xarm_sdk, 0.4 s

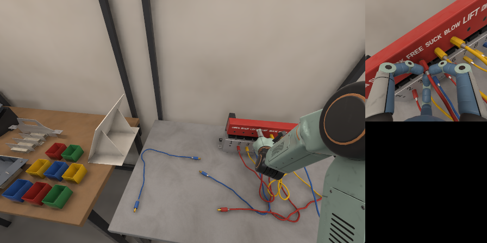R 594 -94 1026, 89 -26 -38, -46 -48 -74, 11, tips 0 -14 129, 12 8 131, -10 7 132. Base. Camera 50 222 1566, 75 11 -66, 14 -99 0
arm.set_servo_cartesian([593.6, -93.9, 1025.7, -117.4, -33.2, -90.3])
arm.set_gripper_position(68)
arm.move_thumb(0.0, -14.3, 129.3)
arm.move_index(11.6, 8.2, 131.2)
arm.move_middle(-10.1, 7.3, 131.7)
base.move(0.0, 0.0, 0.0)

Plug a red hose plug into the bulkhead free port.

arm.set_servo_cartesian([602.4, -92.3, 1031.3, -117.2, -33.3, -90.2])
arm.set_gripper_position(0)
arm.move_thumb(0.0, -0.1, 120.7)
arm.move_index(-12.4, -6.7, 109.1)
arm.move_middle(13.8, -7.6, 108.4)
base.move(0.2, 0.0, 0.0)
